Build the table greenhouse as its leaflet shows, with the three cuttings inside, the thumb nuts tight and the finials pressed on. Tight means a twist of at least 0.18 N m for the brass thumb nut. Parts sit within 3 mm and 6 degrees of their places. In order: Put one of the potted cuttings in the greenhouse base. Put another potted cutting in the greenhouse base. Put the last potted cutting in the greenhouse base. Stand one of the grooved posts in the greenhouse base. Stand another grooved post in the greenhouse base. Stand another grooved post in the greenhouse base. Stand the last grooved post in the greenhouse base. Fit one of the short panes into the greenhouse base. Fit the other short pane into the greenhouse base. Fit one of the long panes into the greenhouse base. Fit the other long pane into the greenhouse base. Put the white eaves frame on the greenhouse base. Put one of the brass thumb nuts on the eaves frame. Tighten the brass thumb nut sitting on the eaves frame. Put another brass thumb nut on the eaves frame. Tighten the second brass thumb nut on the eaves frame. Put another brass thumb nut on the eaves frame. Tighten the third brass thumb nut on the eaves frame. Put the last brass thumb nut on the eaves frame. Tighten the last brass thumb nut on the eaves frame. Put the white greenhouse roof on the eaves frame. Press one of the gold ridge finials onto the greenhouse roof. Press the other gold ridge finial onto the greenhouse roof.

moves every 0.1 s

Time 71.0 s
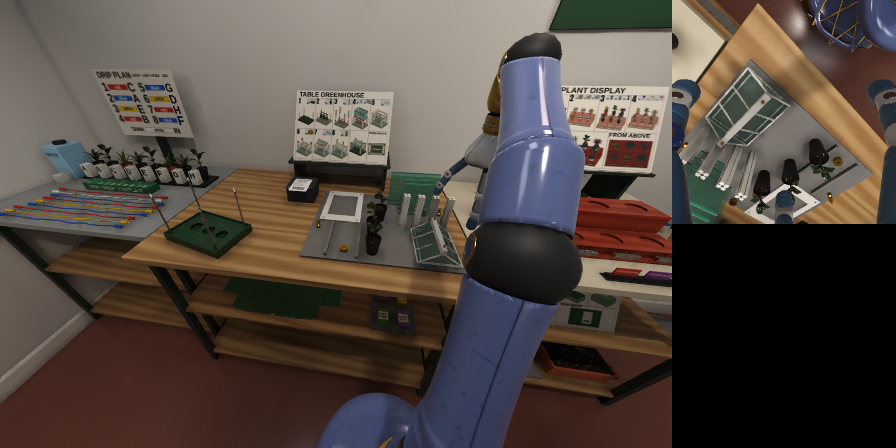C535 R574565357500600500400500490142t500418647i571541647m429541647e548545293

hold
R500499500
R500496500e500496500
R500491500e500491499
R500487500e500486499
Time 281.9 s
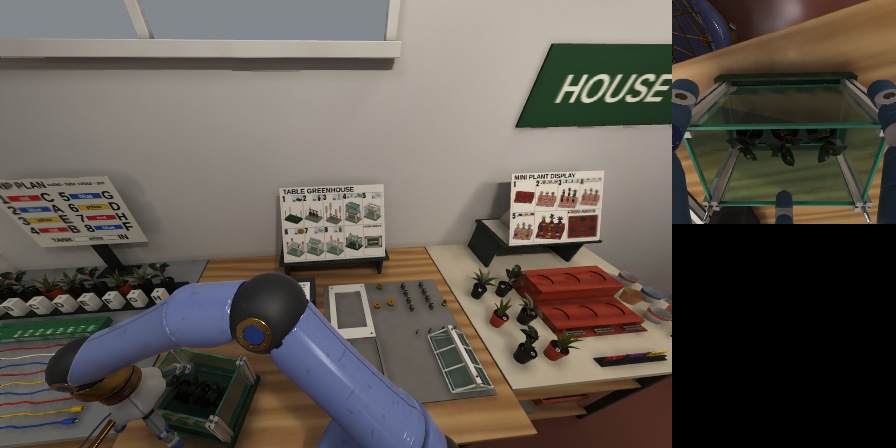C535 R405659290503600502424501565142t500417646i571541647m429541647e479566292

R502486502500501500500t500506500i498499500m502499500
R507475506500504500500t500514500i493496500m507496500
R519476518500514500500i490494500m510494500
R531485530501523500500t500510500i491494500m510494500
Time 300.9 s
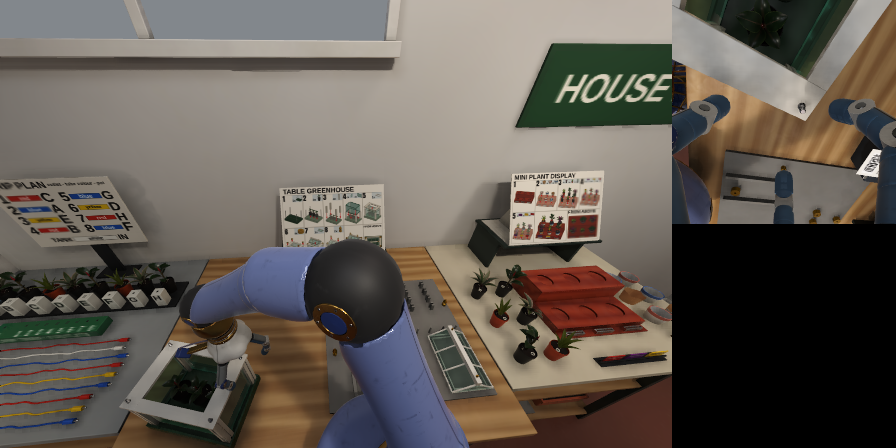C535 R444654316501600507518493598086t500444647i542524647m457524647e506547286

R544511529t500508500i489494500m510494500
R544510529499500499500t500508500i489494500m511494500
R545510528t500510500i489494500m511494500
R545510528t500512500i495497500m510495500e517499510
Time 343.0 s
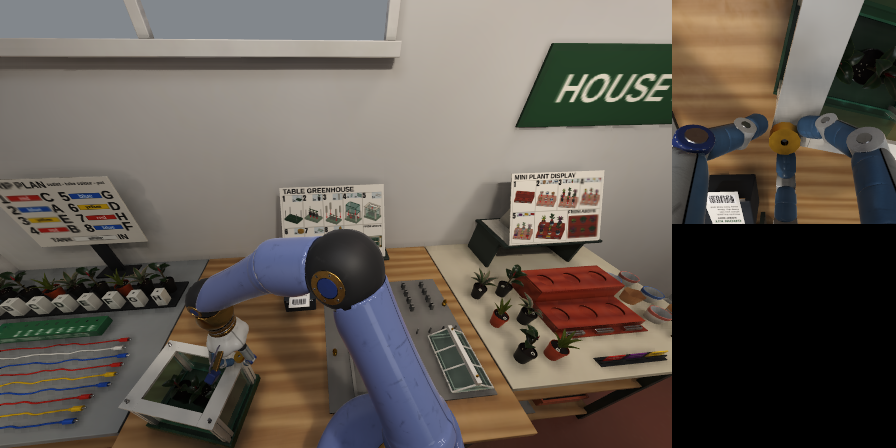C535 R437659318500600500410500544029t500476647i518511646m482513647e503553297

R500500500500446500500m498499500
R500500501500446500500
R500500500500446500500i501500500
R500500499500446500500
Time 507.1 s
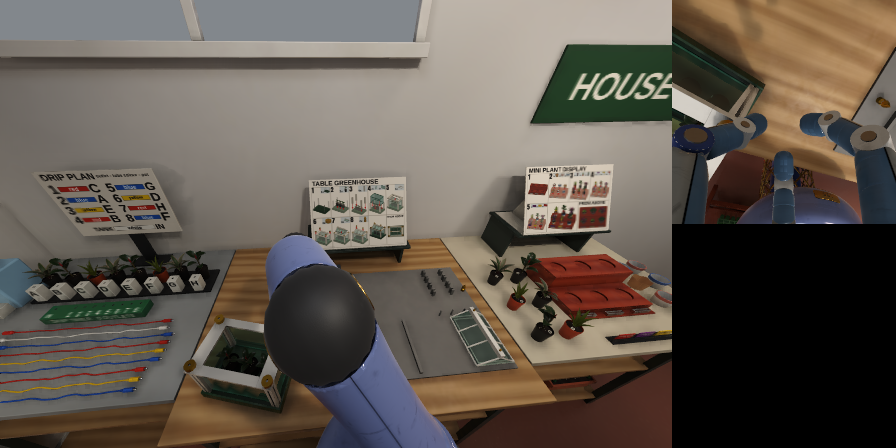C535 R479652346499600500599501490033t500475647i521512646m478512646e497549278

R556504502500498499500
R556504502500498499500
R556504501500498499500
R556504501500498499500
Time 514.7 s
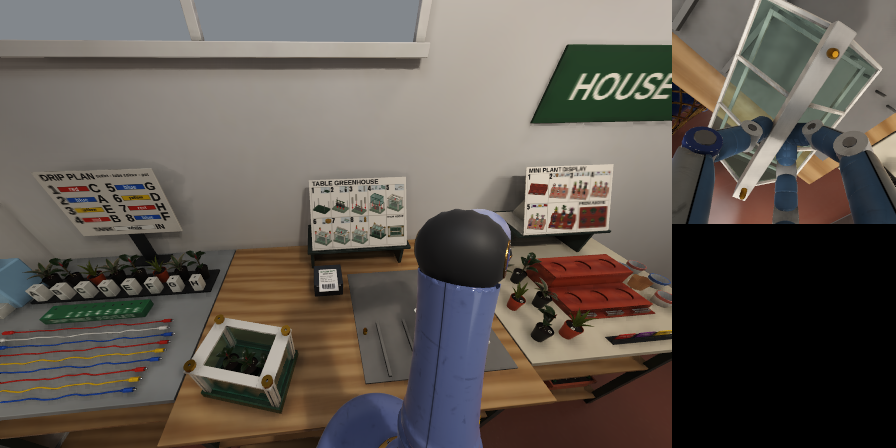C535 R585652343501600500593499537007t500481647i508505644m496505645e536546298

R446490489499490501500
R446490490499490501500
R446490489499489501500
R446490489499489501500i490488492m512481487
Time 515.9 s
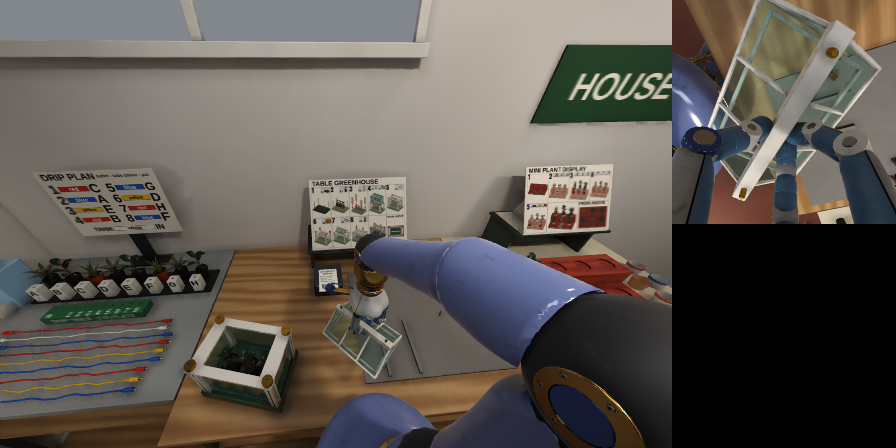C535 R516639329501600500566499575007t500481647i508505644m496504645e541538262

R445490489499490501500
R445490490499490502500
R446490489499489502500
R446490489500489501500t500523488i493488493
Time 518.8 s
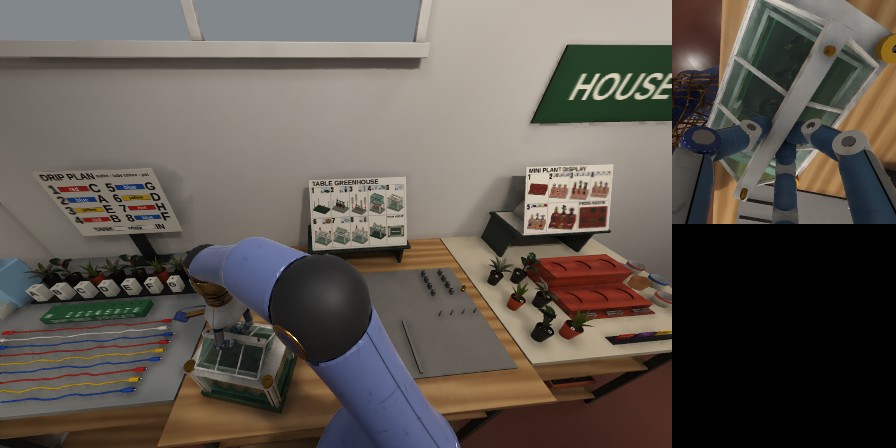C535 R436645326499600496521504598007t500480647i508504644m496504646e497550283

R501507503
R501507501
R500505500
R500505500
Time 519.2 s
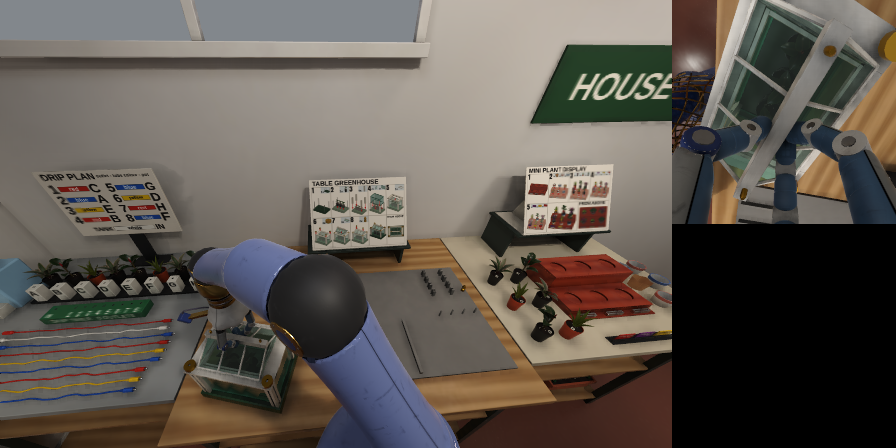C535 R436648326499600496522504598007t500480647i508504644m496504646e496551284

R500504500t500524487
R500502500
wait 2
Rt500513494i496494497m506493495
Rt500499500i499500500m501500500
R500499500i501500500m499500500
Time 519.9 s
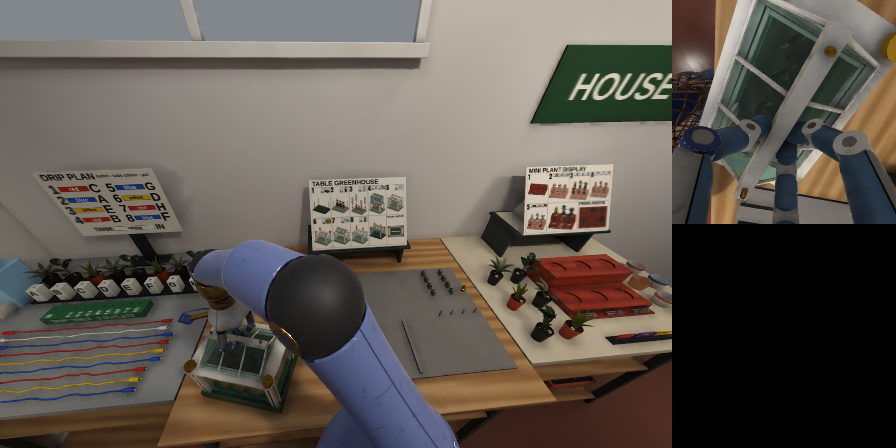C535 R436649326499600496522504598009t500479647i509505645m496505646e495551284

R501497500t500498500i502500500m498500500
R501488500t500499500i502500500m498500500
R503477501t500498499i502501499m497501499
R513468504t500495499i508505501m489505500
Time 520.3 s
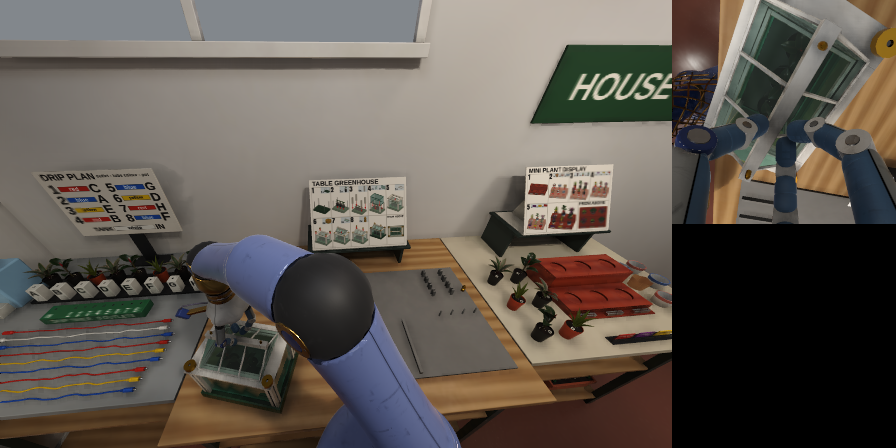C535 R438642327499600497522504598014t500476647i511505644m493506646e497550283

R525468508t500496499m487506500
R538482512t500499500i507505502
R545499516t500503500i504503501m493503501
R547511517500499499500t500504500m497501501
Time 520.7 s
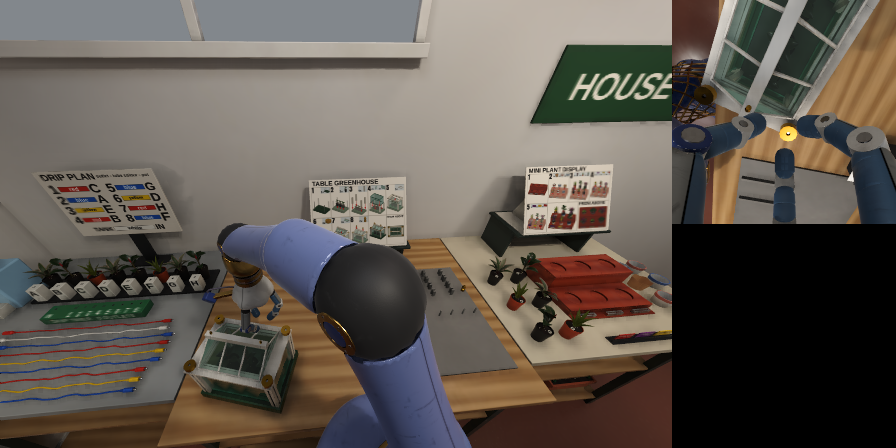C535 R454637332499600497522504598030t500475646i519511646m481511646e508545281

R547517516501499499500
R547519515
R547519515
R546519516
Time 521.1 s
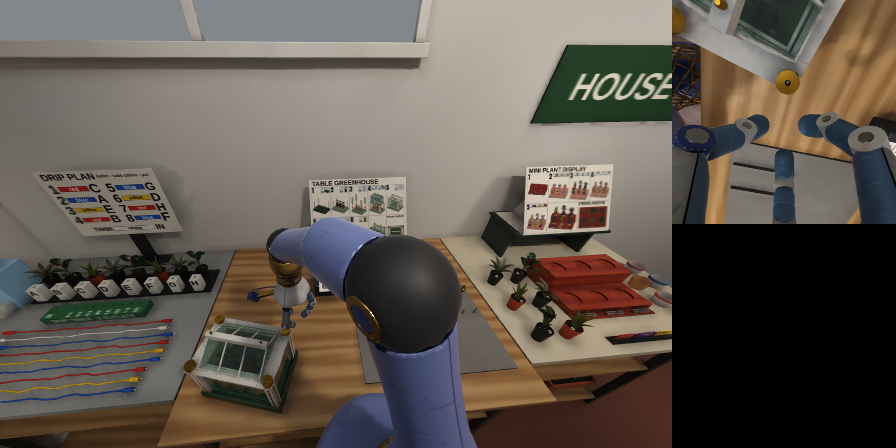C535 R474645339499600497521503598029t500477646i520511646m480512647e514543282

R546519516501499499500
R547519516
R546519515
R546519515
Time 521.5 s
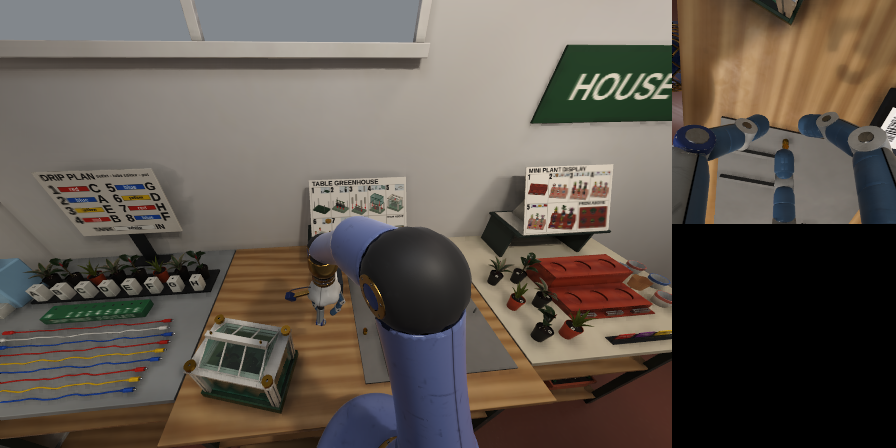C535 R492652345499600498520502598029t500477646i520511646m480512647e518543285

R546519516501500499500
R546520516
R546522515501499499500e502506517
R543525514e501509521
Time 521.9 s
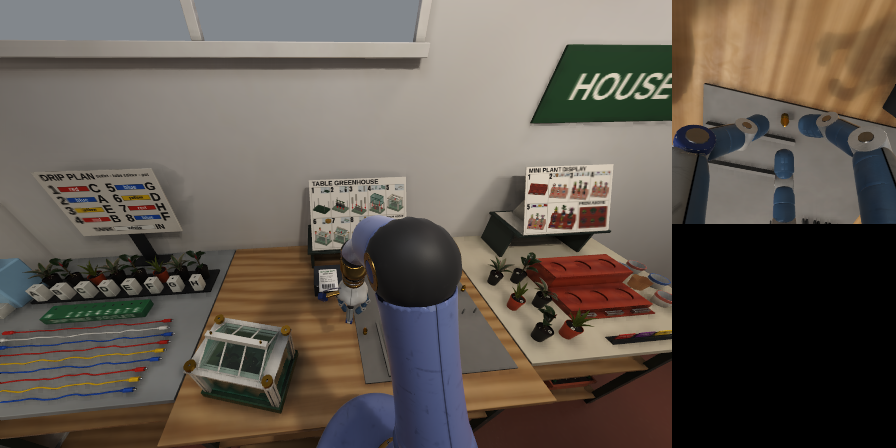C535 R514663353500600499519501598029t500477646i520511646m480512647e520545292

R539529513
R531534510501500500500
R521536507
R510530503
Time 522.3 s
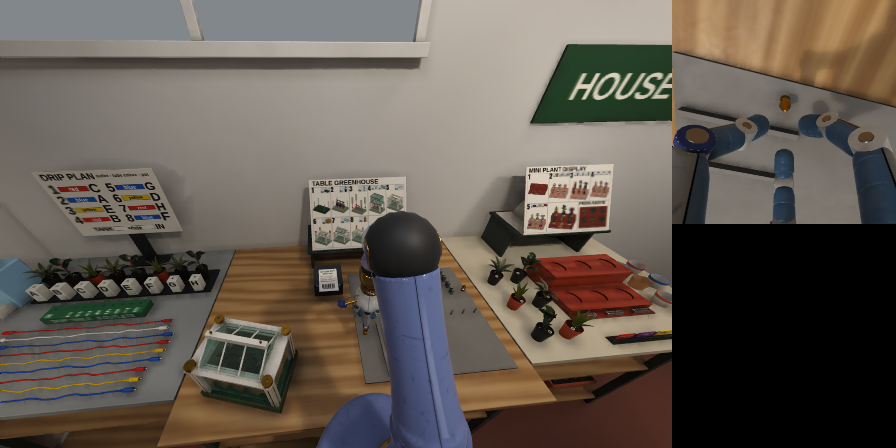C535 R526677357500600499519501598029t500477646i520511646m480512647e521551305

R503522501
R500512500
hold
hold
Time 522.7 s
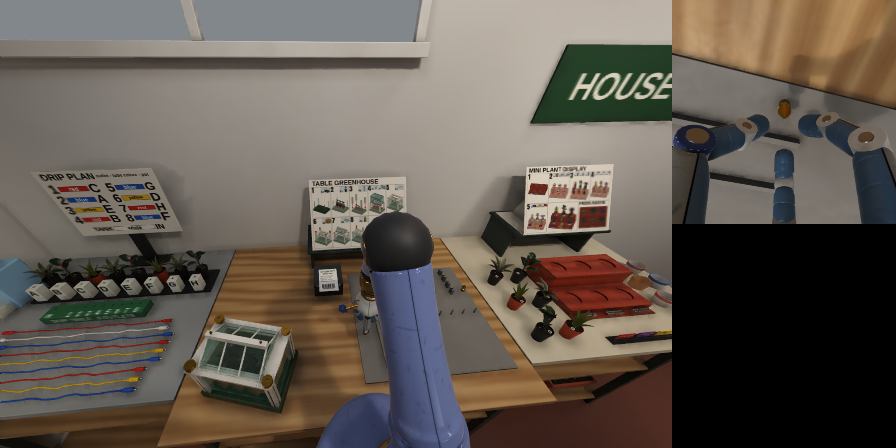C535 R526682357500600500519500598029t500477646i520511646m480512647e521554309

hold
hold
R500510500
R500520500t500503499i496498498m505497498
R500525500t500501500i499500500m501499500
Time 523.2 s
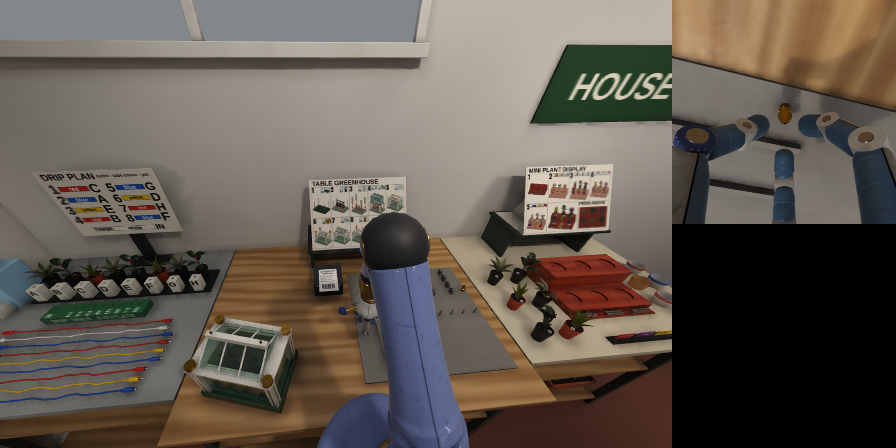C535 R526685357500600500519500598029t500477646i520511646m480512647e521556312

R499525499t500503499i495497498m505497498
R499522499t500499501i501501501m498501501
R500517500
R501509500
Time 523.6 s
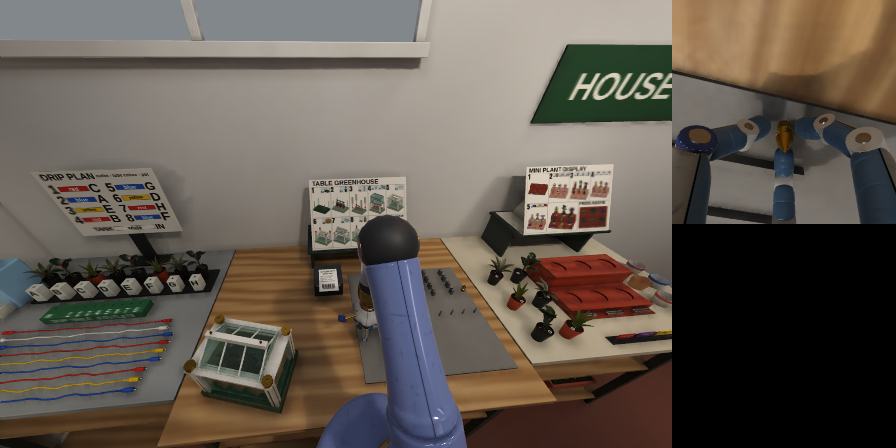C535 R526696357500600499519500598026t500478646i517510646m482510646e521561318

hold
hold
hold
Rt500503500i498499500m503498500
Rt500505500i497498500m505497500
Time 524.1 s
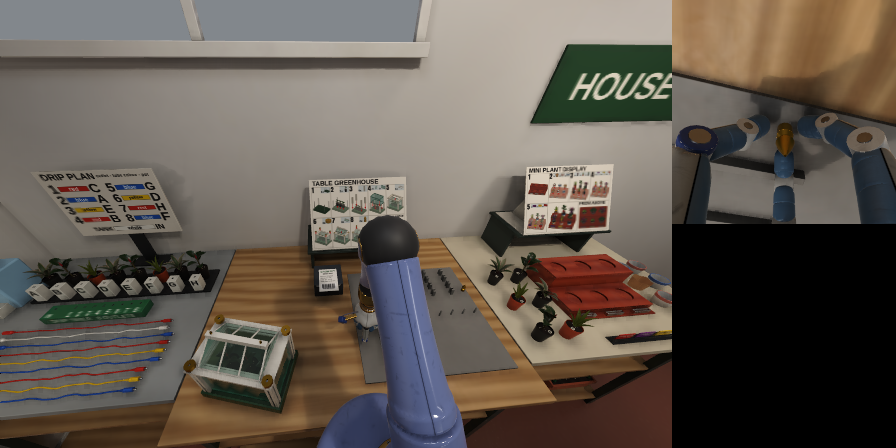C535 R526696357500600500519500598028t500478647i518511646m481511647e521562319

Rt500505500i496497500
Rt500505500m505497500
Rt500505500i496498500m505497500
Rt500505500i496498500m505497500
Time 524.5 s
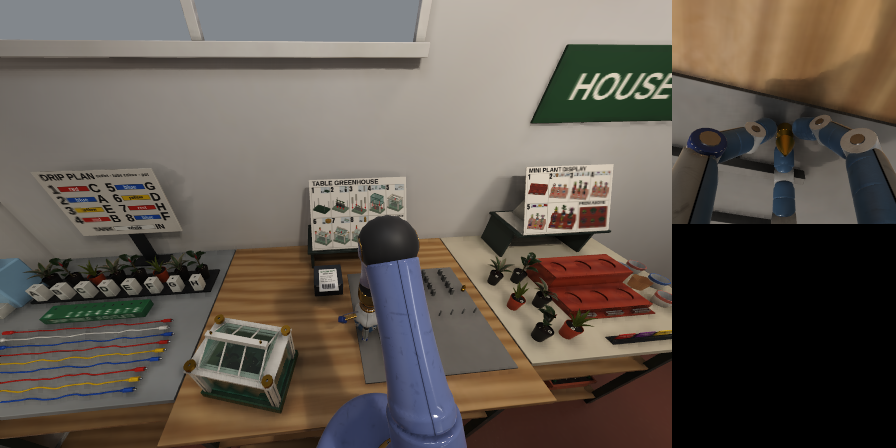C535 R526696357500600500519500598015t500485647i514508646m487507647e521562319

Rt500505500i496498500m505497500
Rt500505500i496497500
Rt500503498i497498498m505497497
Rt500505497i493496496m508495495
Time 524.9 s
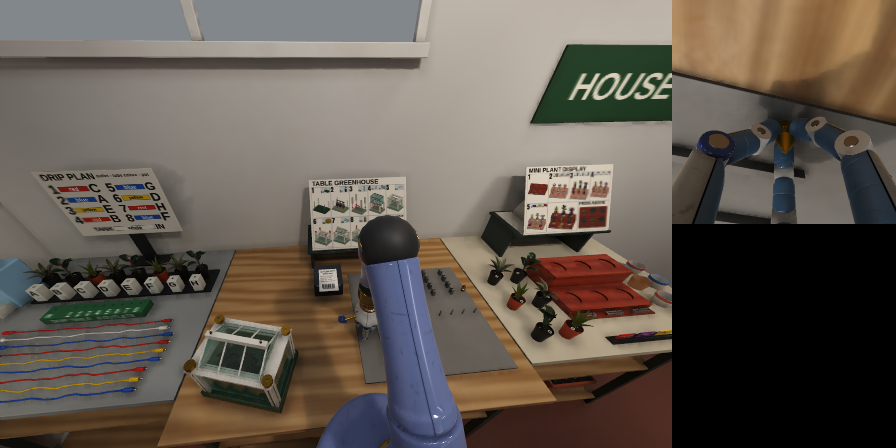C535 R526696357500600500519500598009t500488647i512507647m490506648e521562319

hold
Rt500506497i492496496
Ri492495495m509496495
Rt500507496i491495494m510495494
Rt500508496i490494494m511494494
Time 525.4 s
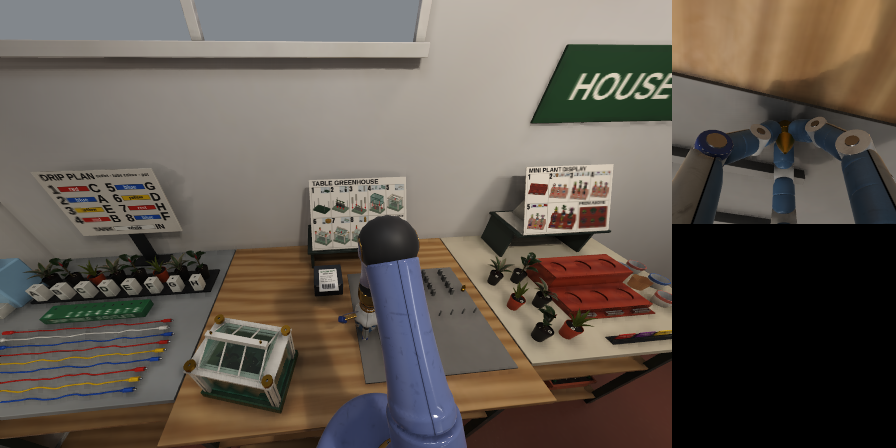C535 R526696357500600500519500598007t500489646i511506646m491505646e521562319

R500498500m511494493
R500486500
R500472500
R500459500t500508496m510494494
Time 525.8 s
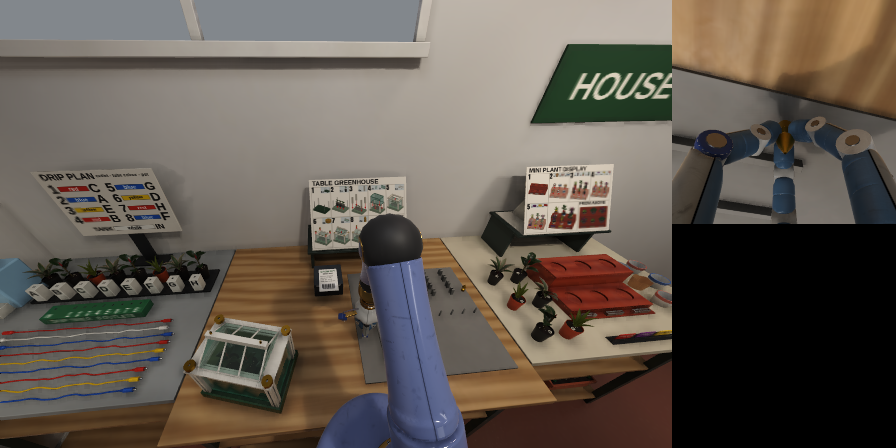C535 R526692357500600500519500598007t500489646i512506646m491505646e521558314

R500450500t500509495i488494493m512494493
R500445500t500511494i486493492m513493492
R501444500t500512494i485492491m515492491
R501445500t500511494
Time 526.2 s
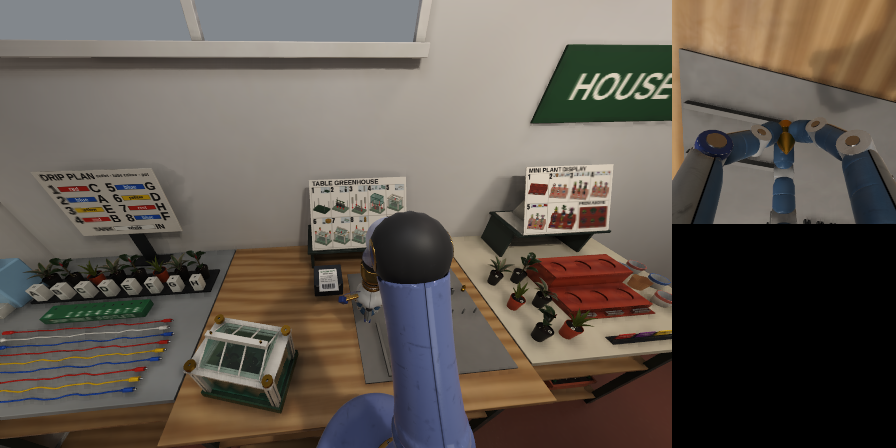C535 R526667357499600500519500598006t500490645i511507646m491505646e523547299

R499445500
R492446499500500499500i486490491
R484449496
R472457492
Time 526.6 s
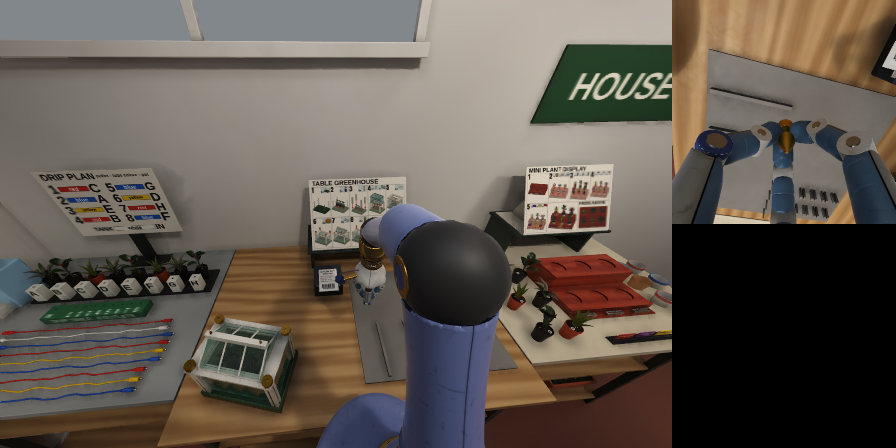C535 R524647356500600501519499598006t500490645i511508646m492504646e527541285

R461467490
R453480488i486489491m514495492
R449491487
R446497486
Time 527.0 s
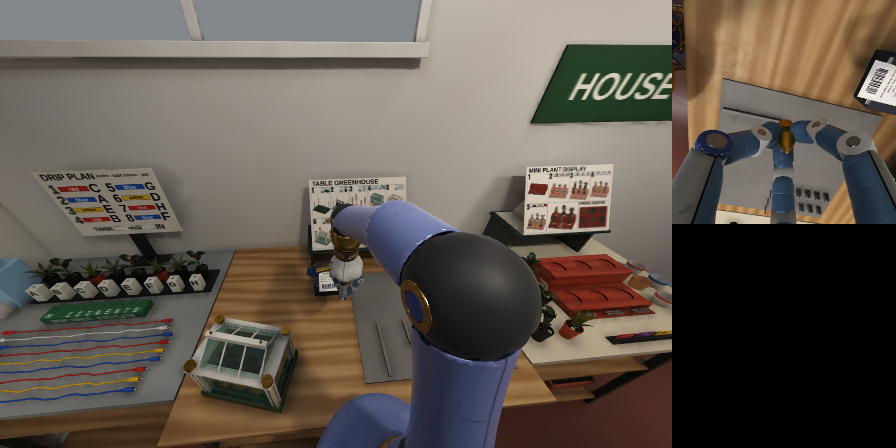C535 R506635351501600501519499598006t500490645i511508646m492504646e526540279

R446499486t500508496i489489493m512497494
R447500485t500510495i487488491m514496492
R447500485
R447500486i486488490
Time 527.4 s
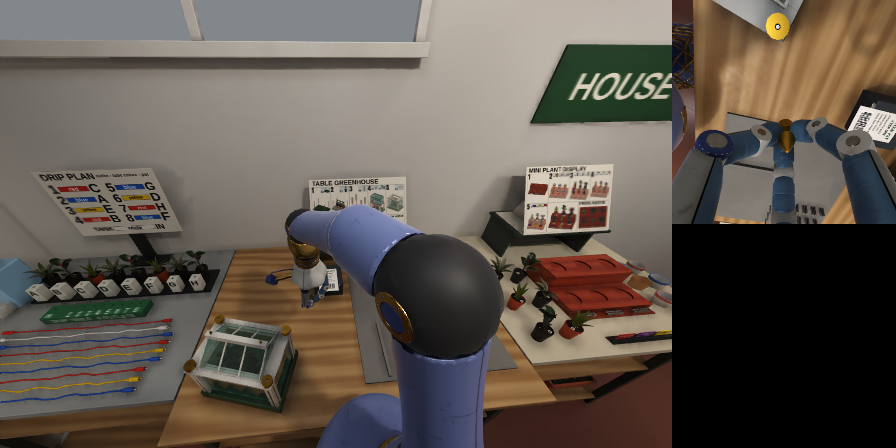C535 R483635345501600500519500598006t500490646i512507646m492504646e520541280

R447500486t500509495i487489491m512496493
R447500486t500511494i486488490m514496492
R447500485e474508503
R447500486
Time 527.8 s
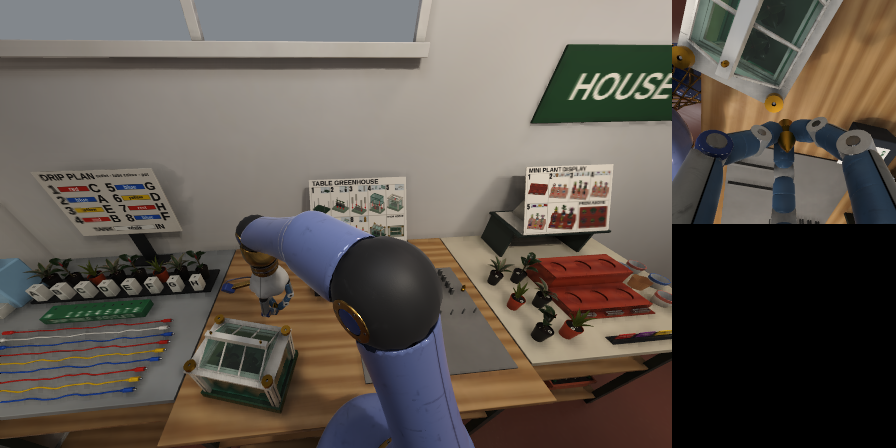C535 R460635339501600500519500598006t500490646i512507646m493504646e509544283

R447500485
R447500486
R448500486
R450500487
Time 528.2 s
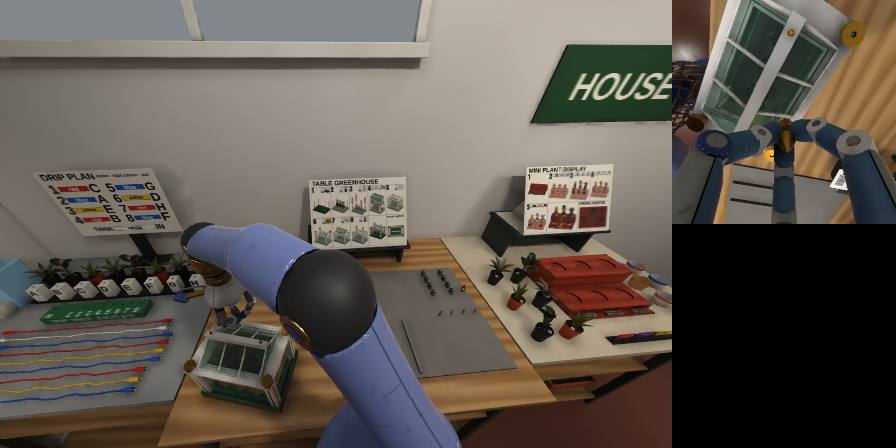C535 R434635332501600500519500598006t500490645i512507646m493504645e496551285

R455500488
R465500490
R476500493
R488499497
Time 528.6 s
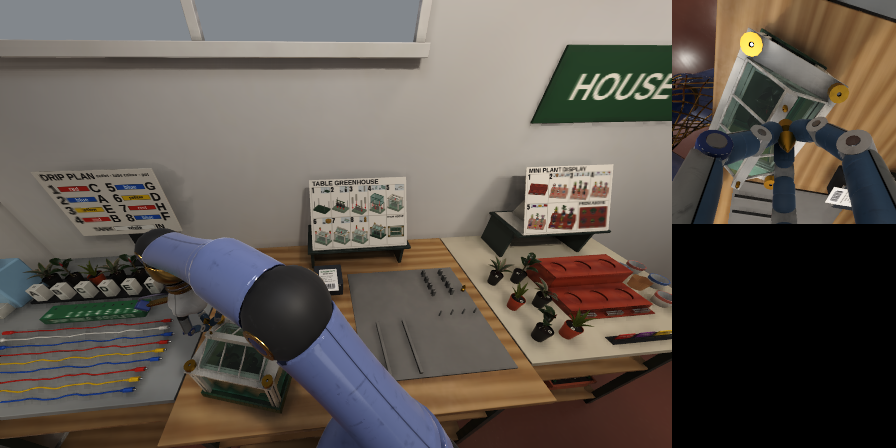C535 R419635327501600500519500598006t500490645i512507646m493504645e487557286

Rt501506497i490490493m508500497
Rt501506497
R500500500500500501500t501507497
R500500500t501507497
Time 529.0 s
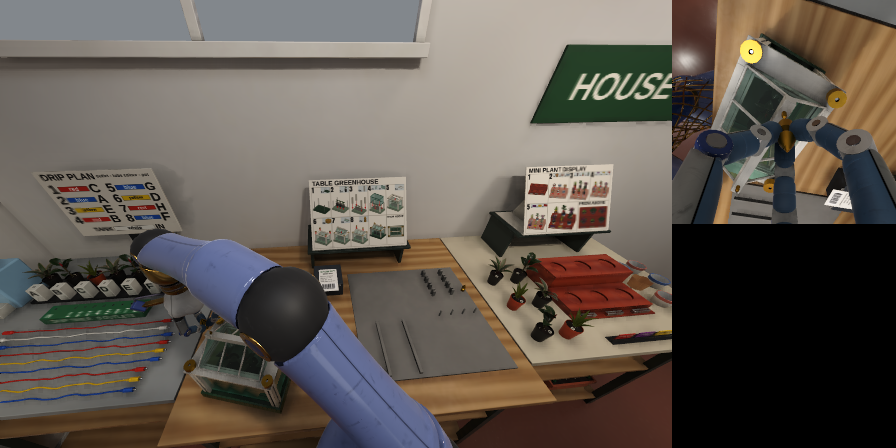C535 R417635327500600500519500598006t500489646i512507646m493505646e486558286

hold
hold
hold
R501504500t501511494i482486487m513496492
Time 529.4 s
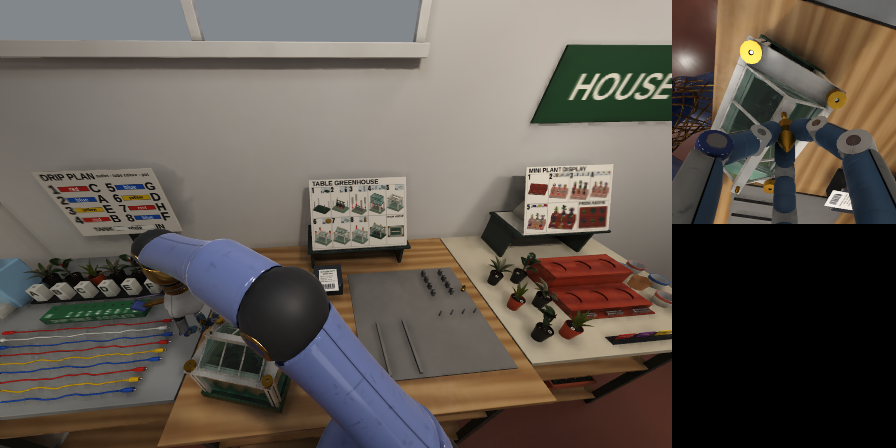C535 R418635327500600500519500598006t500489646i513507646m493505646e486558286

R502508500t501512493i481485486m515495491
R503509500t501513493i480485486
R502508500t501512493
R501507500t501512493
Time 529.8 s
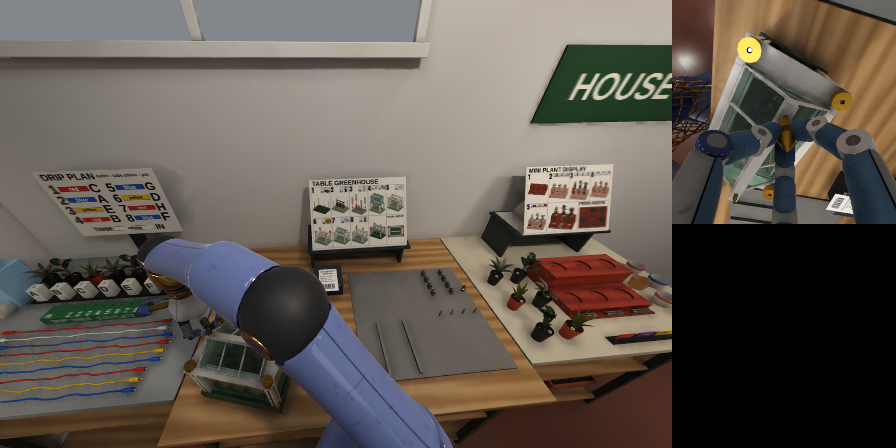C535 R418639327500600500519500598005t500490645i512507646m493505645e486558286

R500506500t501512493i480485485
R501506500t501512493m514495492
R501505500t501512493
R500503500t501512493
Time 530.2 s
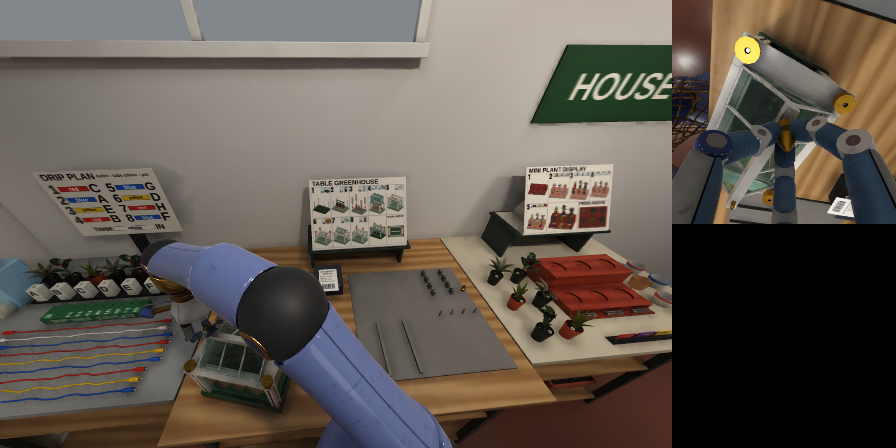C535 R419641327500600500519500598005t500490645i512507646m493505645e486558287

Rt501512493
Rt502512493
Rt502512493m513495492
R500500500t502512493
R500503500t502512494i479485485
R500506500t502512494m513496493
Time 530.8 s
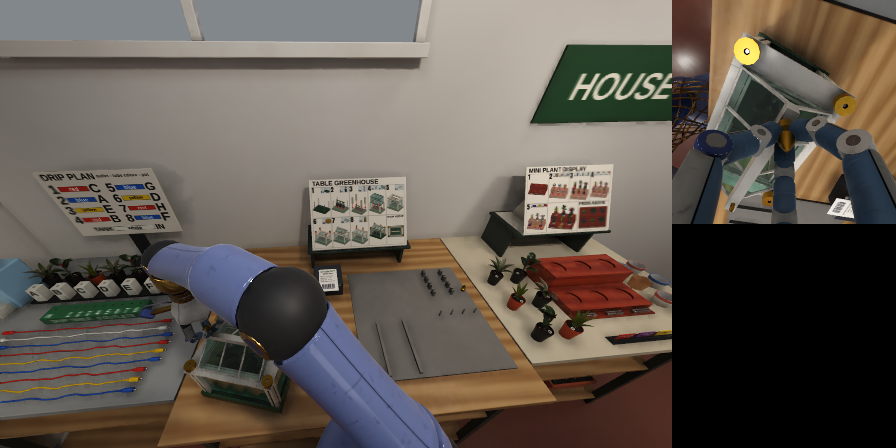C535 R418642327500600500519500598005t500490645i512507646m493505645e486558287

R500507500t502512494
R501509500t502513493i480486485m514495492
R500511500t502515492i478485484m516494490
R500513500t500518490i476487484m521487483
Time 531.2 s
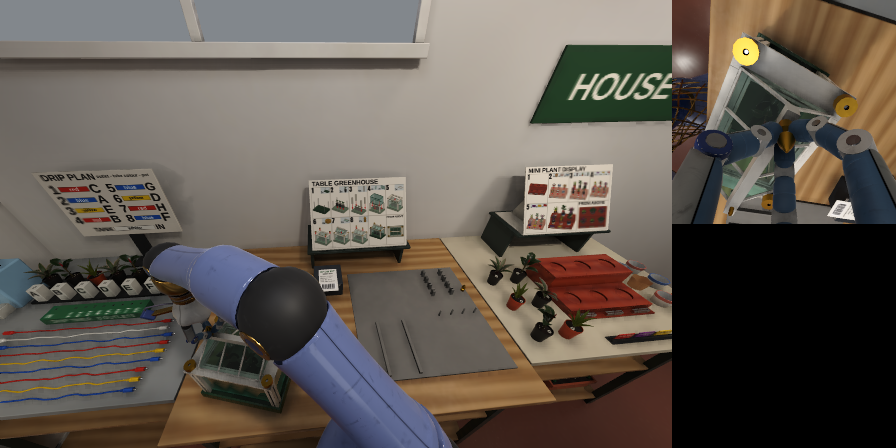C535 R418643328499600501519500598005t500490645i512507645m493504645e485558287

Rt500518489i475486483m522487482
hold
hold
R500506500
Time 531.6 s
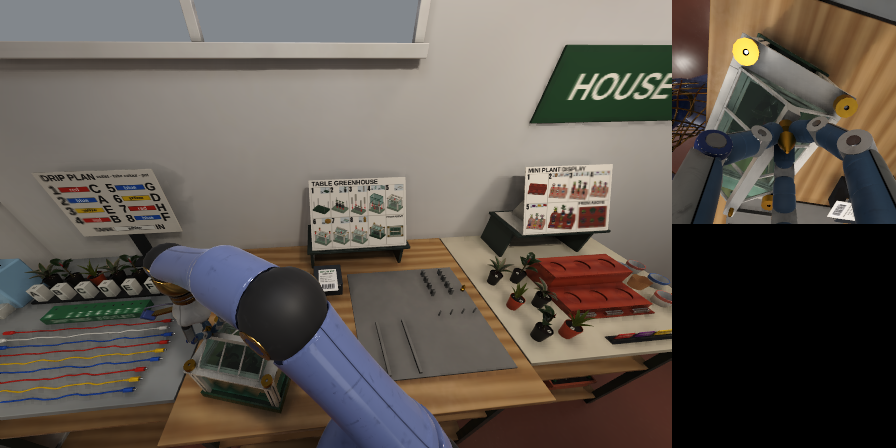C535 R418643328499600501519499598004t500490645i512507645m494504644e485558287

R500500500
R500500500
R500500500
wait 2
Rt500509495i487492492m512493492
Rt500501500i499500500m501500500
Rt500499500i501500500m499500500
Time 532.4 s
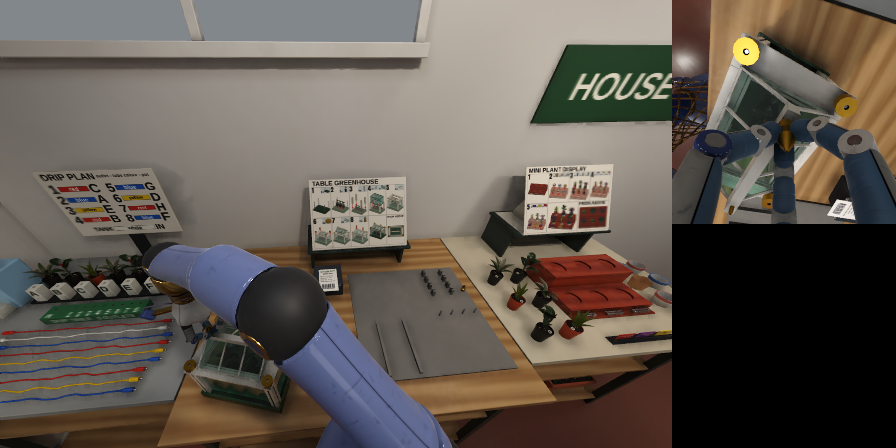C535 R418643327500600500519500598008t500489646i513508646m492505646e486558287

Rt500499500i501501500m499501500
Rt500498499i501501499m499501499
Rt500497499i502501499m498501499
Rt500491500i506503500m490505500
Rt500491501i508504501m489506501
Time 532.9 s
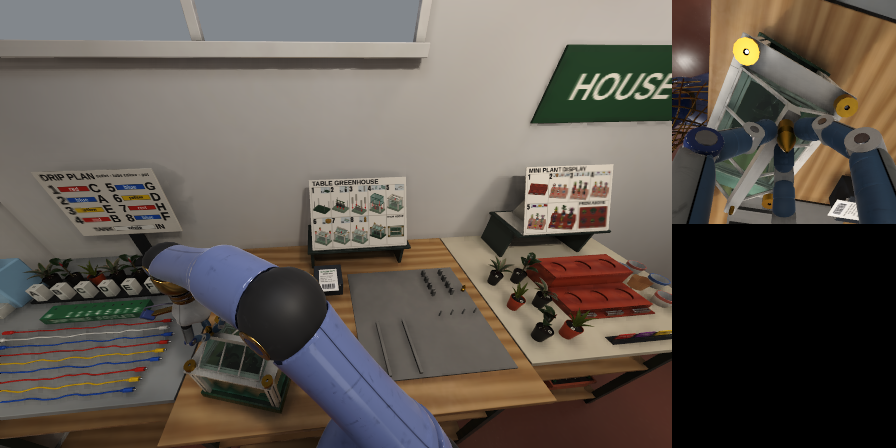C535 R418643327500600500519500598019t500483645i517510645m487507645e486558287

Ri505503502m492505502
Rt500498501i501500501
R500492500
R501479500t500500501
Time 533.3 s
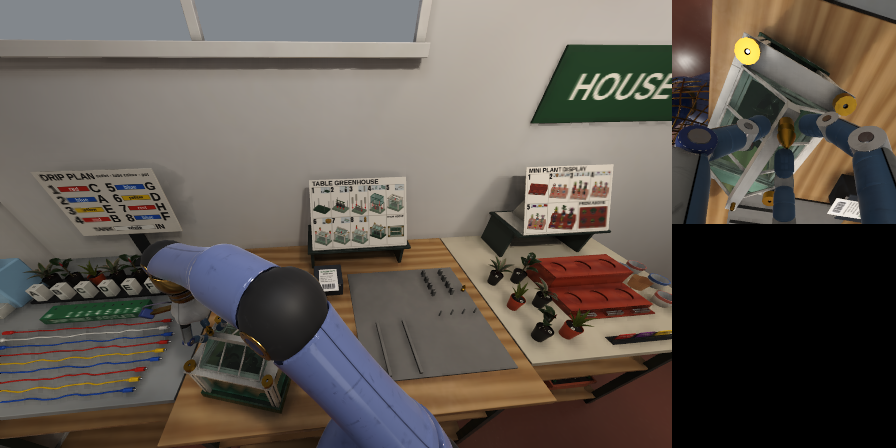C535 R419640327500600500519500598028t500478646i520511647m481511647e486558287

R507468502
R517465505
R530475509
R543493513
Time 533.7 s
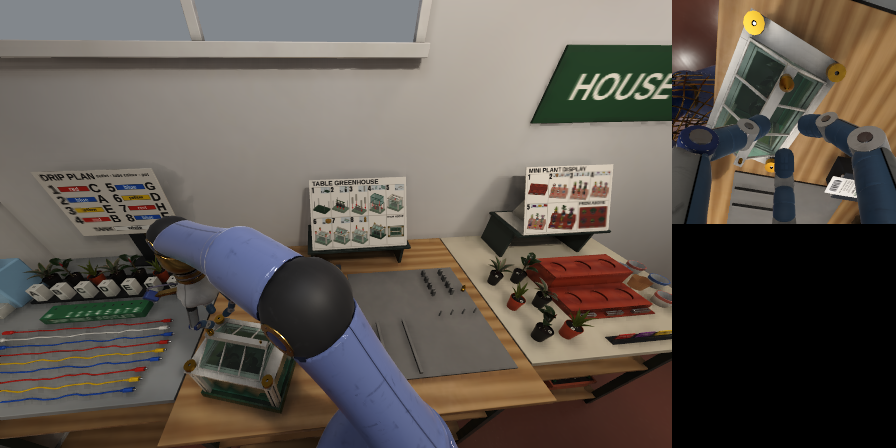C535 R428629330499600500519500598028t500478647i519511646m481511647e493553285

R551507515
R553511516
R553511516
R553511516
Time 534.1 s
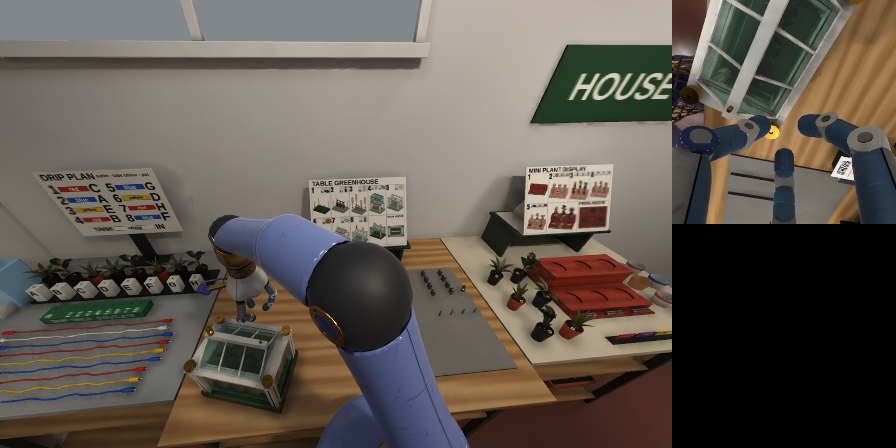C535 R451633337499600500519500598028t500478647i519511646m481511647e506546284

R553511516
R553511516
R553511515
R553511515
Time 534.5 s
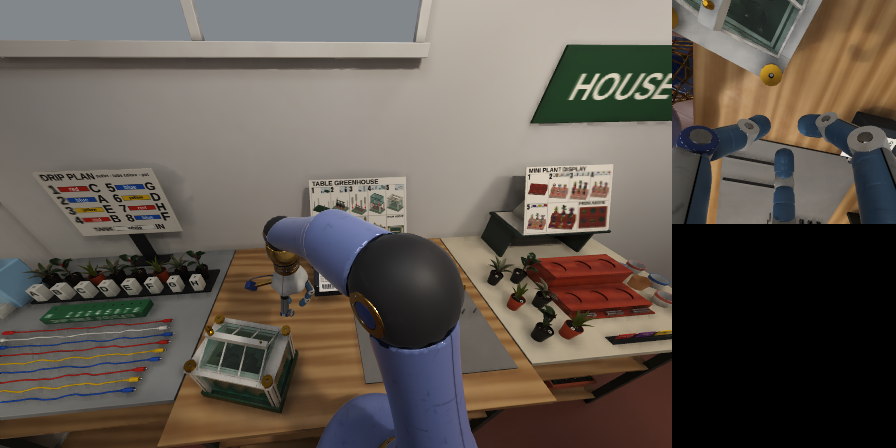C535 R474638344499600500519500598028t500478647i519511646m481511647e515543282

R553510516
R553510516
R553511516
R552511516
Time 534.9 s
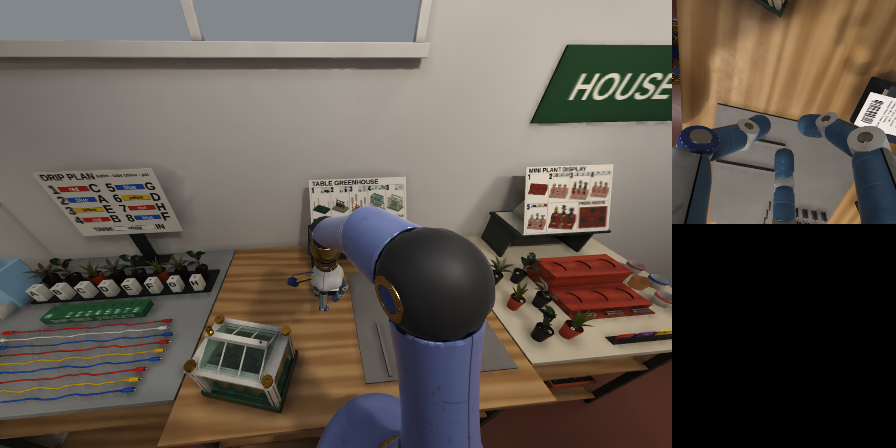C535 R497643351499600500519500598028t500478647i519511646m481511647e521542283

R552511516500500499500
R553511516
R553511515
R553511516
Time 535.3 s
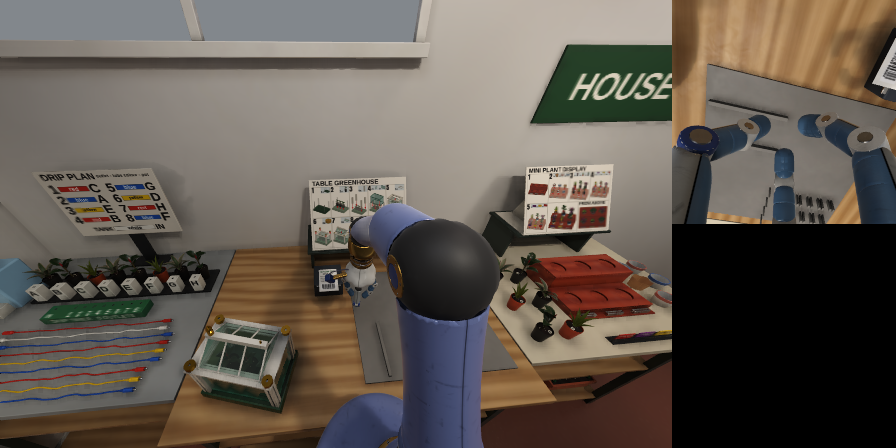C535 R519648358499600500519500598028t500478647i519511646m481511647e525542288

R553511516e504506518
R553511516
R552511515
R553511516
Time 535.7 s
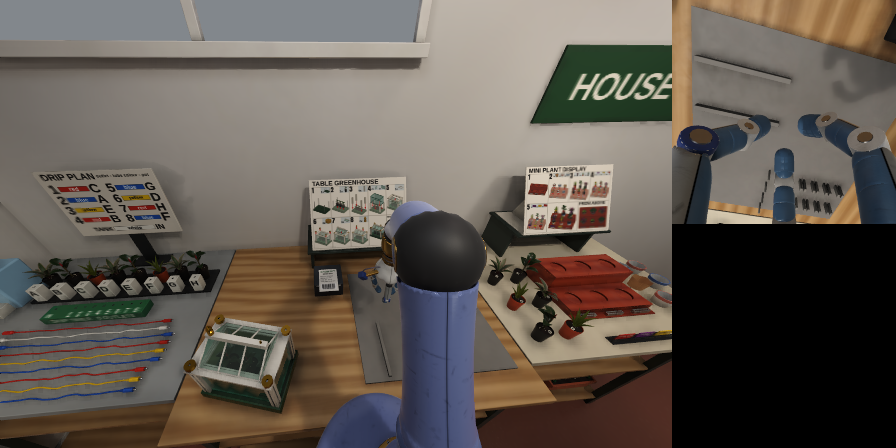C535 R539652364499600500519500598028t500478647i519511646m481511647e528546296

R553511516
R553511516
R553511515
R553511515
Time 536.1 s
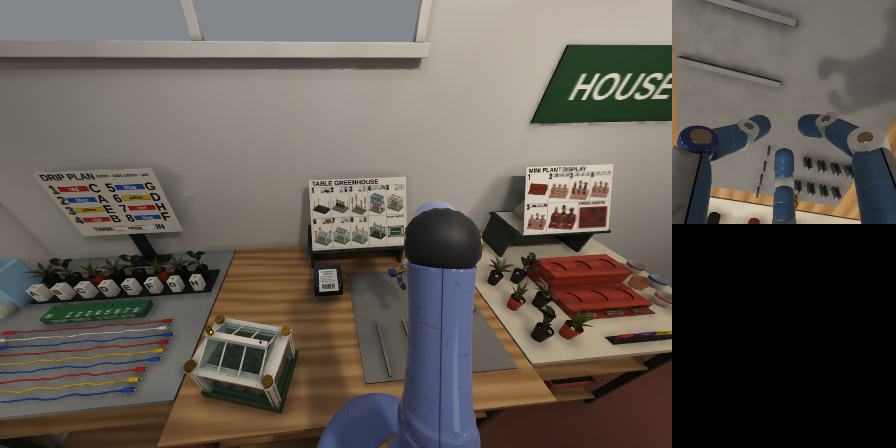C535 R565658372499600500519500598028t500478647i519511646m481511647e535551308

R552511515
R552511516
R552511516
R553511516
